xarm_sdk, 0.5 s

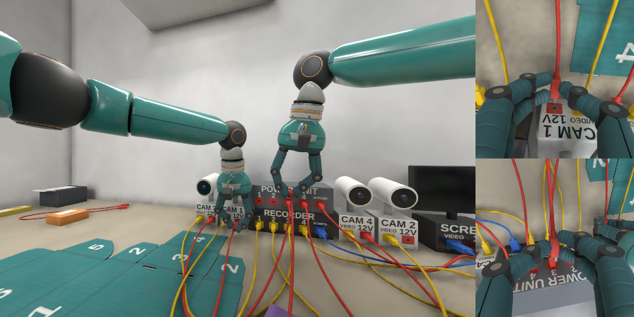R 554 -64 995, 21 13 -97, 12 98 16, 6, tips 0 -12 145, 12 11 146, -12 11 146. L 617 68 887, 19 -1 -98, 9 100 0, 6, tips 0 13 145, 12 -10 146, -12 -11 146. Base. Head 7 0. Camera 195 11 1063, 99 12 0, 12 -99 0
right.set_servo_cartesian([554.0, -64.2, 995.1, 170.8, 11.2, 171.0])
right.set_gripper_position(41)
right.move_thumb(0.0, -12.1, 144.8)
right.move_index(11.5, 10.8, 146.5)
right.move_middle(-11.5, 11.4, 146.1)
left.set_servo_cartesian([617.1, 67.7, 887.3, 179.7, 10.9, 175.0])
left.set_gripper_position(42)
left.move_thumb(0.0, 12.6, 144.7)
left.move_index(11.5, -10.3, 146.1)
left.move_middle(-11.5, -11.3, 145.8)
base.move(0.0, 0.0, 0.0)
head.move(6.8, 0.1)

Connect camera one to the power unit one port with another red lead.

right.set_servo_cartesian([555.6, -64.2, 992.5, 170.5, 11.4, 171.0])
right.set_gripper_position(0)
right.move_thumb(0.0, 7.2, 135.2)
right.move_index(11.5, -6.6, 138.7)
right.move_middle(-11.5, -4.6, 139.2)
left.set_servo_cartesian([620.5, 67.0, 882.6, 179.8, 11.1, 175.0])
left.set_gripper_position(0)
left.move_thumb(0.0, -6.1, 135.6)
left.move_index(11.5, 4.7, 139.0)
left.move_middle(-11.5, 3.3, 139.9)
base.move(-0.2, 0.3, 0.0)
